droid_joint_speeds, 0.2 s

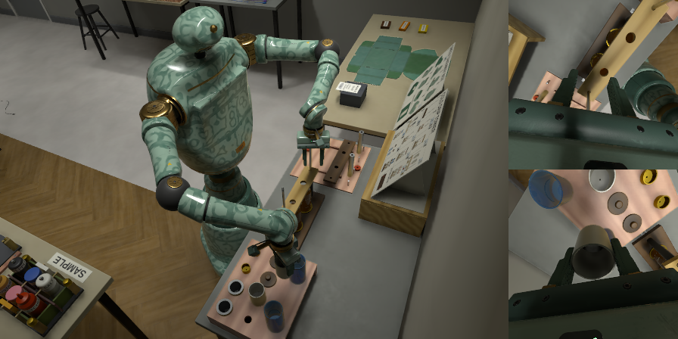R joints 92 44 -106 72 -111 86 -64, 547 -338 258, -1 0 -100, -92 40 1, 53. L joints 94 26 -101 104 108 -83 42, 444 50 303, 8 -14 -99, -88 -48 0, 46. Torso joints 398. Base. Camera 866 -772 1234, -46 53 -72, 82 56 -11

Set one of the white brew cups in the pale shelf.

[0.05, -0.48, 0.05, -0.09, -0.03, 0.14, 0.33, 0.57, -0.18, 0.51, 0.02, 0.03, -0.43, 0.33, 0.11, 0.58, 0.000, 0.000, 0.000, 0.00]
